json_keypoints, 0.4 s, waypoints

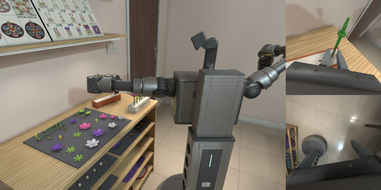R 361 -520 184, 0 0 -100, 0 -100 0, 110. L 523 597 83, 78 24 -58, 29 -96 0, 22. Base. Camera -932 370 654, 92 -1 -38, -1 -100 1
{"right": {"points": [361.3, -519.8, 303.7, 361.3, -454.8, 183.7, 361.3, -584.8, 183.7]}, "left": {"points": [429.6, 568.8, 152.9, 529.3, 577.5, 83.5, 517.1, 617.3, 83.4]}, "base": [0.0, 0.0, 0.000]}

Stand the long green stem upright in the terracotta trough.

{"right": {"points": [360.6, -520.4, 303.8, 360.6, -455.3, 183.8, 360.5, -585.3, 183.8]}, "left": {"points": [365.4, 580.5, 180.5, 458.7, 587.7, 102.6, 447.8, 627.9, 104.3]}}
